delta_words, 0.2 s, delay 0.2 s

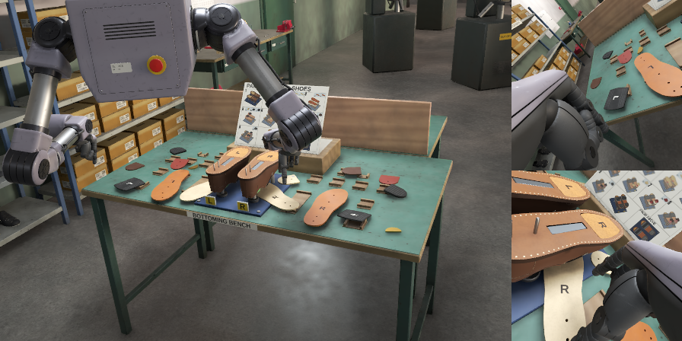R 51 718 1595, -8 100 1, -1 -1 100, 60, tips 15 -6 124, 25 94 128, 5 44 74, -11 40 66, -27 38 60. L -623 617 1592, -1 99 16, -13 16 -98, 0, tips 21 -44 80, 20 -45 124, 5 -43 75, -11 -40 66, -27 -38 60. Base. Camera 837, -3 40 92, 100 7 0

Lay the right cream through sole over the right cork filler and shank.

R right 1 down 28 near 7 cw 30 tipleft 2 close 1t500500500i501504498m500499500r500500500l500500499 L right 0t500500500i500498500m500500500r500500500l500500500 B500500500
